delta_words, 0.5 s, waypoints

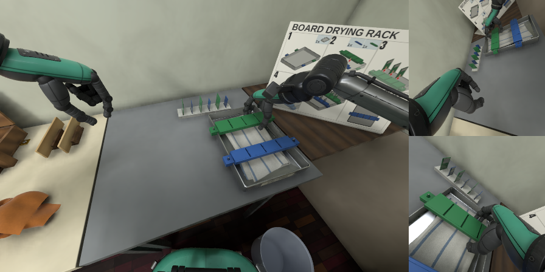R 170 320 350, -5 100 -2, -37 0 93, 61, tips 15 9 124, 24 85 126, 6 85 125, -10 40 66, -22 40 58. L -229 193 226, 0 100 -1, -68 -1 -74, 7, tips 16 -30 124, 16 -60 125, 6 -44 74, -10 -40 65, -21 -39 59. Base. Head 1 32. Camera 371, -1 76 65, 100 1 0

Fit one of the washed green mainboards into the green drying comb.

R right 4 up 36 near 1 close 1t500501500i500499500m500499500r500500500l501499501 L right 24 down 4 away 33 tipaway 1 cw 1 tipleft 1 open 3t499501500i500496501m500500501r500500501l500500500 B500500500
